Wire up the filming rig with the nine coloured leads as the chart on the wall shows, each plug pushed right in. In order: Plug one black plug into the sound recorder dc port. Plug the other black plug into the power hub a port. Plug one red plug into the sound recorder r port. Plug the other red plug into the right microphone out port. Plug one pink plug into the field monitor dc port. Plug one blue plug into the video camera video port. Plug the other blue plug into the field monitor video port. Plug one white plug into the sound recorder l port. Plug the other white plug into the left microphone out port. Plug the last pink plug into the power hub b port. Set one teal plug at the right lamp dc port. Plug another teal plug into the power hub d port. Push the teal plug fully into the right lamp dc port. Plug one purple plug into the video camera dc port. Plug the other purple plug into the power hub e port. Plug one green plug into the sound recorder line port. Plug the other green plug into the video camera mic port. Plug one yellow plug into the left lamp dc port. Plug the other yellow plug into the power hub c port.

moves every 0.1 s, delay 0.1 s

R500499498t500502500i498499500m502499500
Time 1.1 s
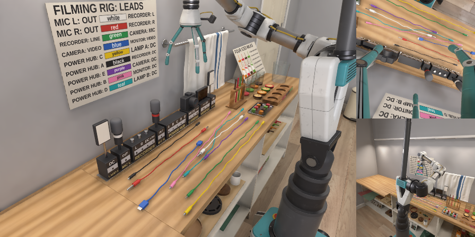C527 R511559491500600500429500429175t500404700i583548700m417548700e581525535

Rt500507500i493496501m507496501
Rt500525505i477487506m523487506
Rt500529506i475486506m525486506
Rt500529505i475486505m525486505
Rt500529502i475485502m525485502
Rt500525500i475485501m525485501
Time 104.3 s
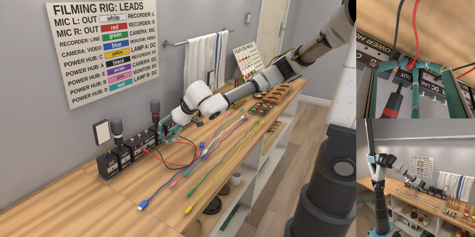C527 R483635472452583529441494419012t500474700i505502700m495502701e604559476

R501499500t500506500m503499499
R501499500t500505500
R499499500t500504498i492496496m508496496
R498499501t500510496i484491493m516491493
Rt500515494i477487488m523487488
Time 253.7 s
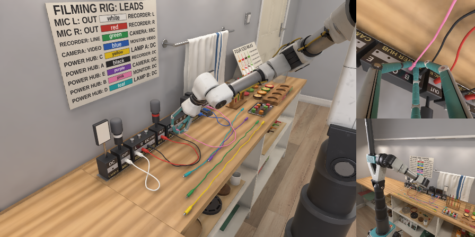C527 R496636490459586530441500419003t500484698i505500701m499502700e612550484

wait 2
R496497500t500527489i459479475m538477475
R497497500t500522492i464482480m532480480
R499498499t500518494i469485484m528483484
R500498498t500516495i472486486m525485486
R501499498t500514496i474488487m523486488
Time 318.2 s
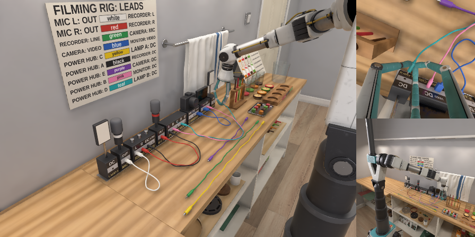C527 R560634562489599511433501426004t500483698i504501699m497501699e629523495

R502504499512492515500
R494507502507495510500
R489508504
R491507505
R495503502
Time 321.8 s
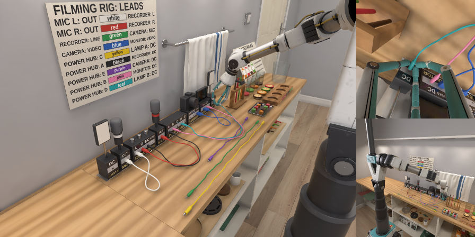C527 R553635567472594520441500419012t500476698i506503700m495503700e632525494

hold
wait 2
R500499497501500501500m498500501
R500500496502499503500
R503501495505498507500m499500502
R505503495508498510500m500499502
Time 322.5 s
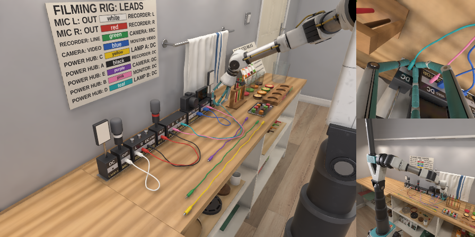C527 R553636567469592522442500419013t500476699i506503699m493504700e635525493

R507503495508498511500m501499500
R505502495506498509500t500499500m501500499
R502500496t500498501
hold
R500498497501500501500
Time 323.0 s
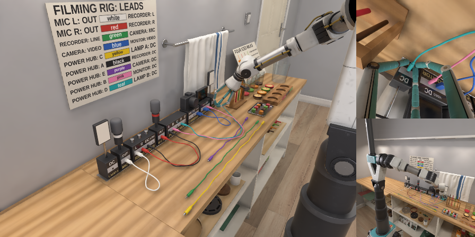C527 R554637567458586528444500417014t500474699i506503699m494503700e642525492

hold
hold
Rt500499499
Rt500504500i498499500m503498500
R500498498t500505500i496498500m504498500
R501498499
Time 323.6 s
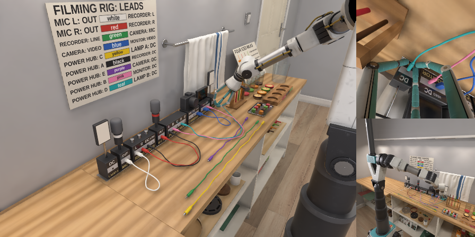C527 R554637566458586529444500417012t500476700i505503700m494503700e642525491

Rt500505500
R501498499t500505500
Rt500506500
R500497499500501500500t500504499i493496497m508496497
R499495498500502500500t500509496i485492493m516491492
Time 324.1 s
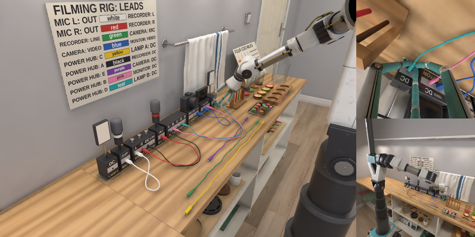C527 R555637567458586529444500417007t500482700i505503700m495503701e642525491

R497494498500503500500t500515494i478487489m523487488e496498502
Rt500516494i477488488m523487488
R497496499
hold
Ri477488489
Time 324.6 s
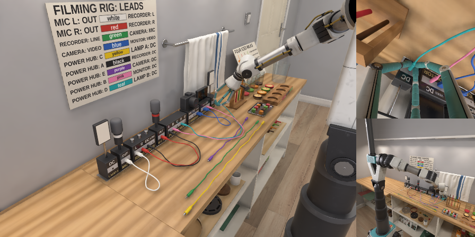C527 R554636567459586530441500419004t500483698i504501700m497502700e642524492

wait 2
Rt500523491i467482481m532482481
R497497499t500529488i460478475m539477475
R495497500t500530487i459478474m540477474
R494497501t500529488
R492497502
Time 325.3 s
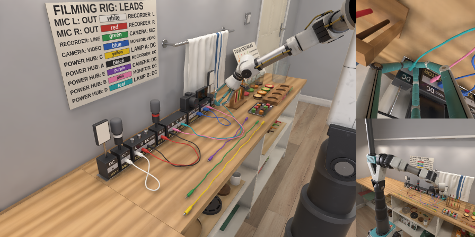C527 R554636567459586530441500419003t500485698i504501700m498502699e642524492

R492496502
R492496502
R492496501501500501500
hold
hold
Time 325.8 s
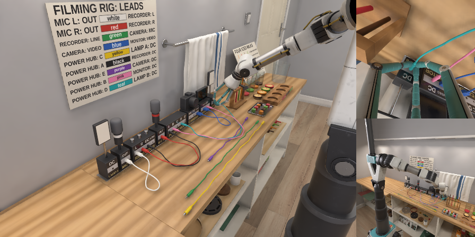C527 R553636568459586530441500419003t500485697i505501700m499502699e640524492

hold
Rt500525490i461480477m535478478
R497497499t500520493i467483482m529482483
R498498498t500517495i471485485m525484486
R500498498t500515496i474487487m522486488
R500498498t500513496i477489489m520487489
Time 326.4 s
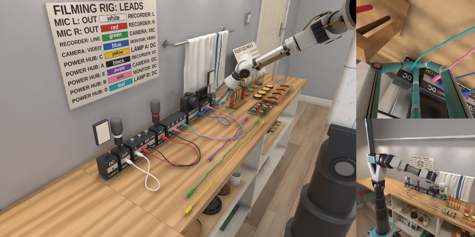C527 R553636568459586530441500419004t500484698i505501700m498502699e640524492

R501498498t500512496i478490490m519489490
Rt500511497i480490491m518489491
Ri481491491m517490492
Rt500510497m516490492
Ri482491492
Ri482492492
Rt500495500i500502500m497501500
Rt500496500
